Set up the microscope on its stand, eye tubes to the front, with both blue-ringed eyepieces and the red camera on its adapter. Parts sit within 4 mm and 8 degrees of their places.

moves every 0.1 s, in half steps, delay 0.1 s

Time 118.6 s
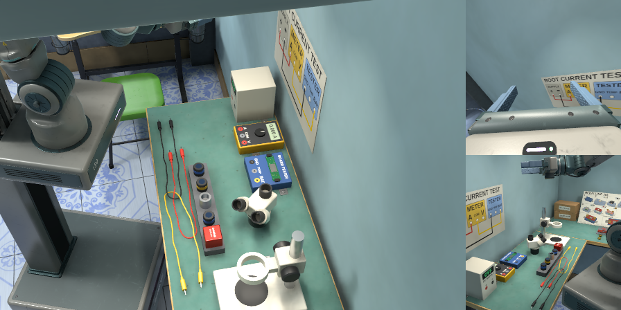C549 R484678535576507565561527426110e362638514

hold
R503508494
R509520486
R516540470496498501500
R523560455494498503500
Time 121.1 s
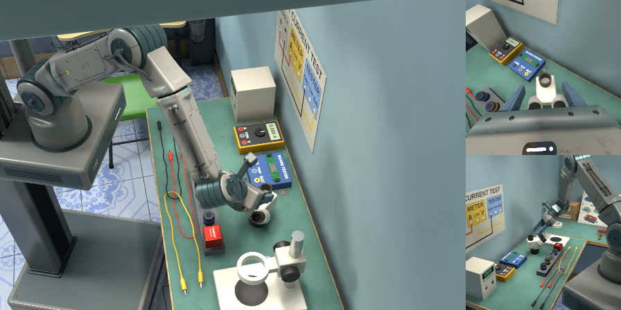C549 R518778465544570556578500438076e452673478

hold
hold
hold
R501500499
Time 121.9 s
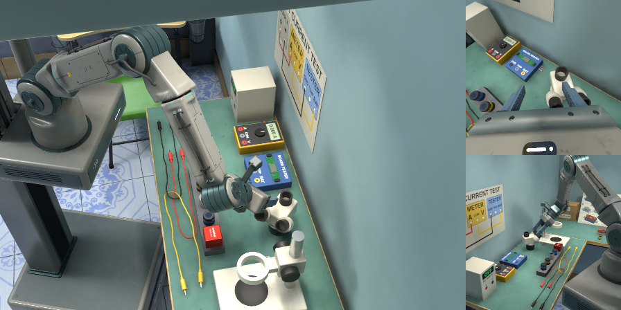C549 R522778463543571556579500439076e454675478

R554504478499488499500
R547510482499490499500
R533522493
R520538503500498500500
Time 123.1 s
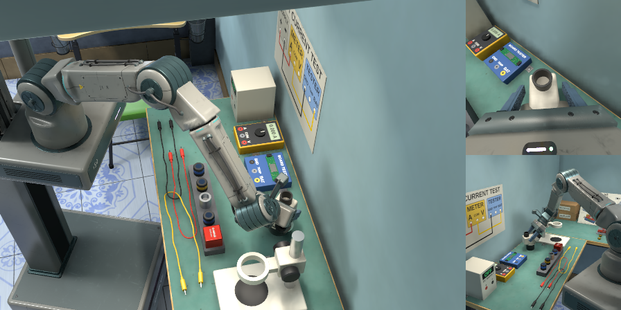C549 R537794464539571559584499446076e464695475

hold
R500500500500500500464
R500500500
hold
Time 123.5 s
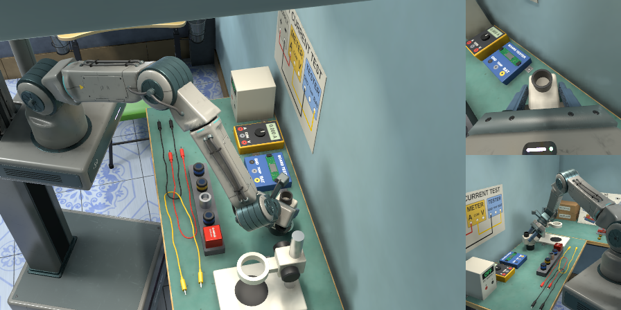C549 R537794464539571559584499446055e464695475

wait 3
R499484499
R497466494500504500500
R493438479500512500500
R483420460500522500500
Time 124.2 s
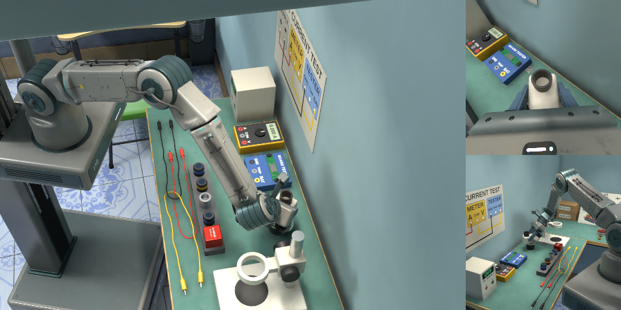C549 R537792464539571559584500445056e464693475

R475406438499532501500e460426505
R466406426499538501500e456426507
R465408422499540501500
R465414419500540500500
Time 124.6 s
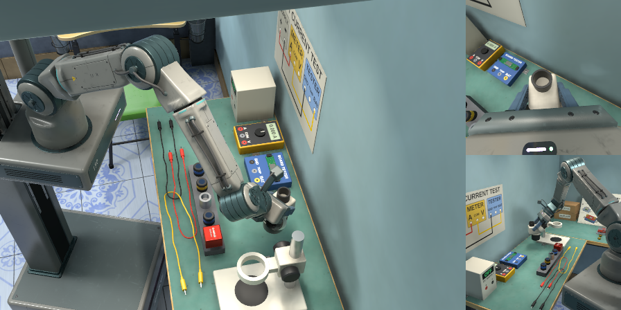C549 R532776453550571549571500429056e456680476

R467420412500540500500
R467428409500540500500
R471440408500540500500
R475452404499540499500
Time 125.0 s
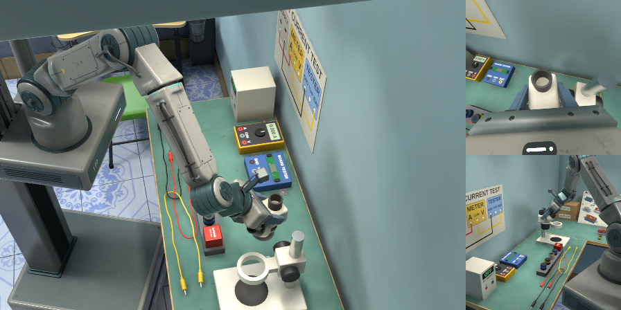C549 R525760436561571534548500412056e447669476

R482470405499536499500
R485486411499530499500
R489502435499520499500
R490508456499512499500
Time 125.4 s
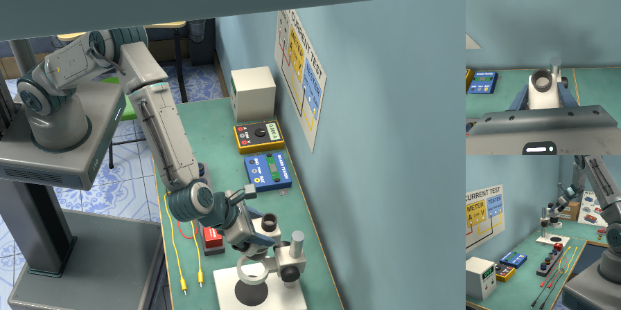C549 R520754415569571515522500402056e443667472

R494502480
hold
hold
R497496503
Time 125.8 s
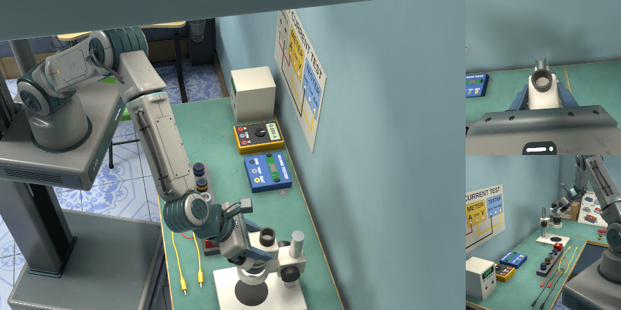C549 R520756411570570513519499402056e443669470

hold
hold
R497494503
hold
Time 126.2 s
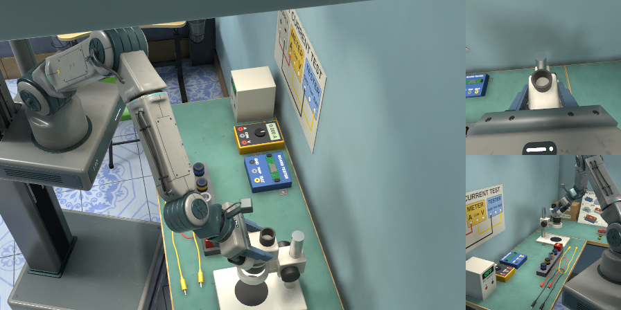C549 R520756411570571513519499402056e443669470

hold
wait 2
R496498501
R494502500e507504501
R494506500
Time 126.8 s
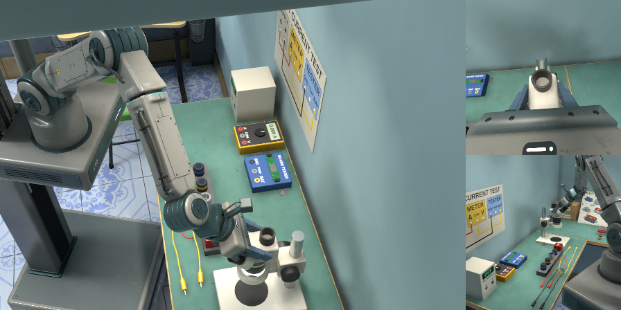C549 R519757411570570513519499402056e444669470

R496506501
R497506503501500501500
R497506500
R497506500
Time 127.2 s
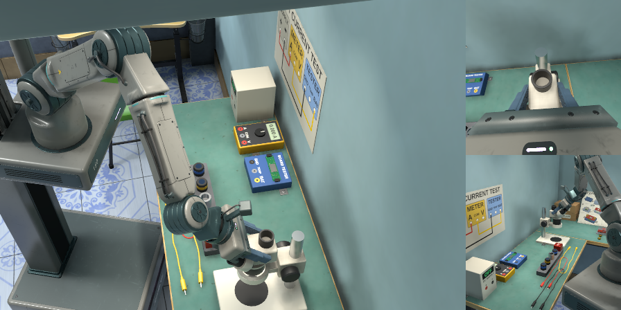C549 R519759412569571513519500402056e445670470

R497506500
R496506501
R497506500
R497506500
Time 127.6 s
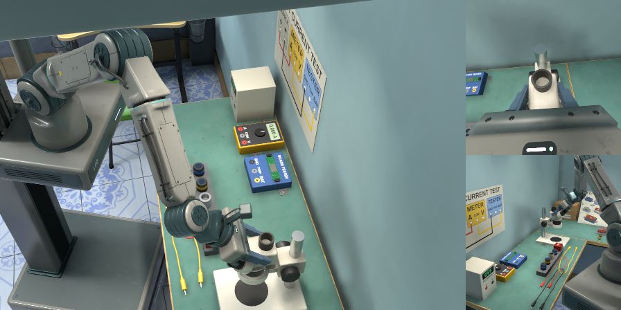C549 R519762412569571513519500402056e446671469

R497504500
R496504501
R497506500
R497506500
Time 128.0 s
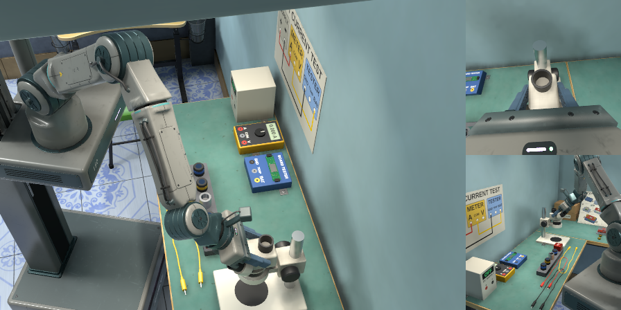C549 R519764411569571513519500402056e446672468

R499506501
R497506503
R496506501
R497506500
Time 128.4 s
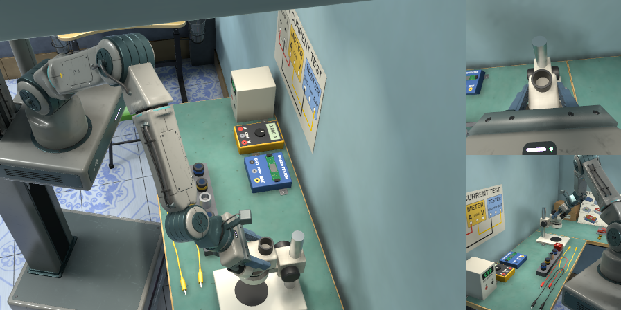C549 R519767412569571513519500402056e447674468

R497506500
R497506500
R497506500
R497502500
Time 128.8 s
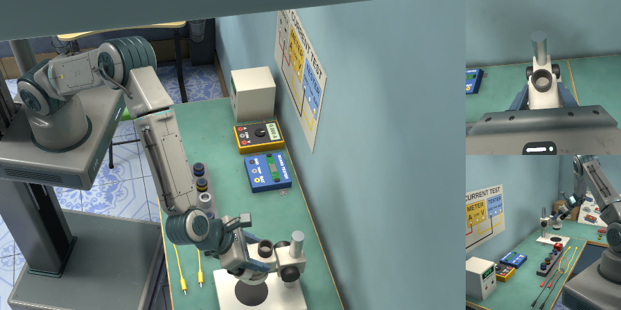C549 R519769411569571513519500402056e447675467

hold
hold
R497494500
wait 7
R499498501500500500520
hold
hold
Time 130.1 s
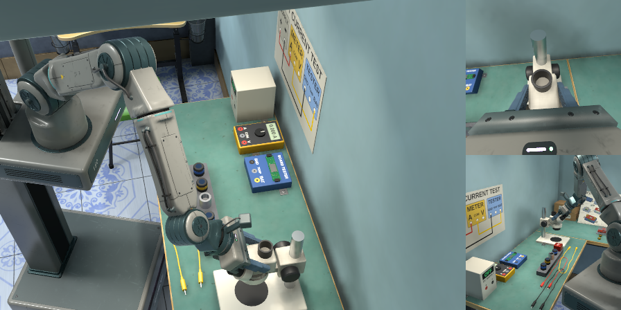C549 R519769411569571513519500402070e447675467

hold
hold
hold
R497498500
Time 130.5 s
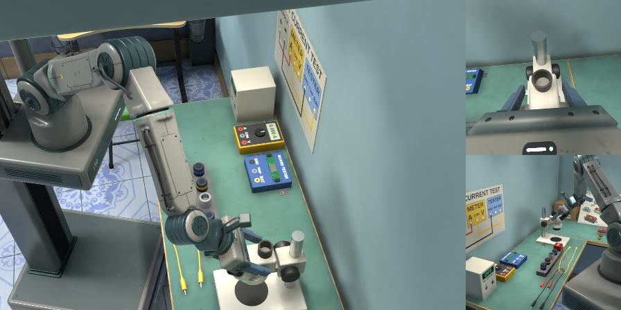C549 R519769411569571513519500402076e447675467

R493486499
R487470499
R479454501
R472448508500496500500
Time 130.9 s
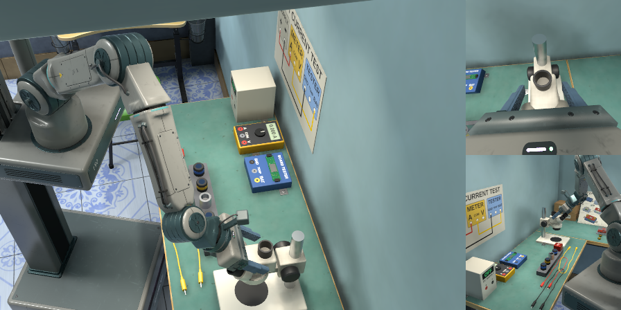C549 R517765411569571513519500402076e446673467

R462454532500486497500
R450470561499474496500
R443490593499466496500
R441508614501460496500
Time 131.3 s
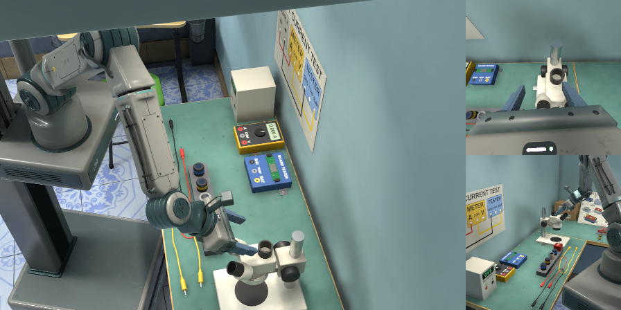C549 R507757423568569523534498406076e438662472

R447526626503456497500
R453540626504456499468e500492517
R457548624504458499500e510498518
R458552626503460500500
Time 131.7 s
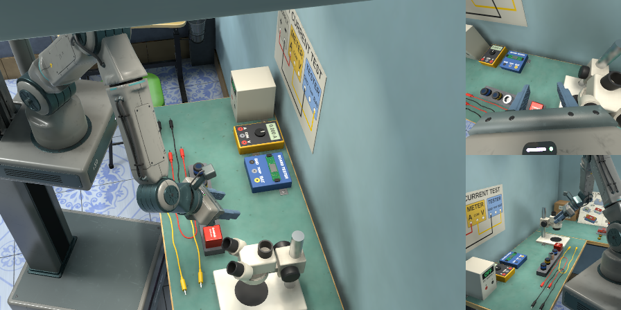C549 R498764448560567543559499420044e437660476

R456552623503460500500
R457554621503460500500
R454554619504460499500
R454554619503462500500
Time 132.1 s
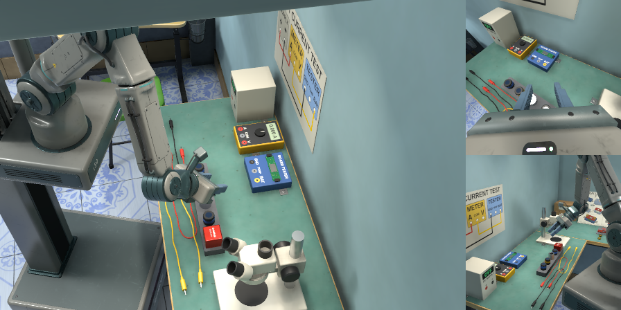C549 R490775473546566559579499439044e440661478

R454554616503462500500
R456556614503462500500
R460554602503466500500
R467548583501474499500
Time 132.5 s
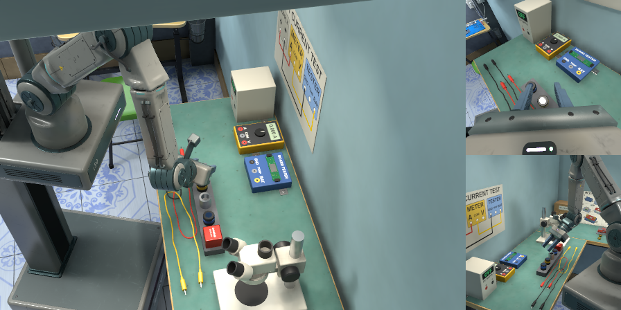C549 R481787496529565570592500461044e447666481

R477536559501486499500
R486526537500494500500e520518511
R493514518
hold
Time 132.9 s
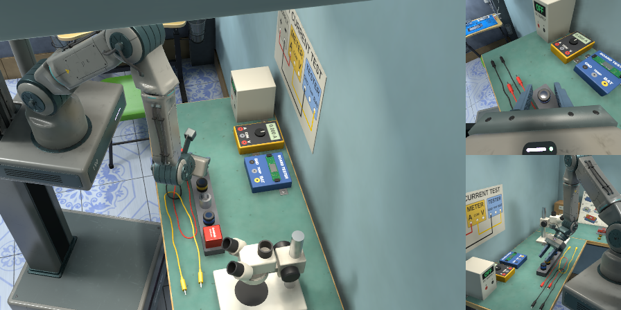C549 R478793506525565572595499468044e451670483

hold
hold
hold
hold
R503500497
